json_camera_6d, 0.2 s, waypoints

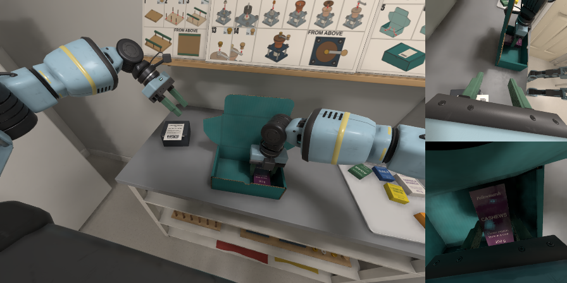R 181 117 564, 0 72 69, 99 11 -12, 57. L -111 -120 533, 65 63 42, -18 67 -72, 55. Base. Head 14 44. Camera 515, 0 -72 -69
{"right": {"position": [0.181, 0.117, 0.564], "rotation": [0.168, -0.681, 0.713, 0.986, 0.113, -0.124], "gripper": 0.057}, "left": {"position": [-0.111, -0.120, 0.533], "rotation": [0.734, -0.400, -0.548, -0.178, 0.666, -0.724], "gripper": 0.055}, "base": [0.000, 0.000, 0.000], "head": [0.242, 0.761]}

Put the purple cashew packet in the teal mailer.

{"right": {"position": [0.181, 0.129, 0.575], "rotation": [0.167, -0.682, 0.712, 0.986, 0.112, -0.123], "gripper": 0.051}, "left": {"position": [-0.112, -0.119, 0.533], "rotation": [0.734, -0.400, -0.549, -0.178, 0.666, -0.724], "gripper": 0.055}, "base": [0.000, 0.000, 0.000], "head": [0.239, 0.761]}
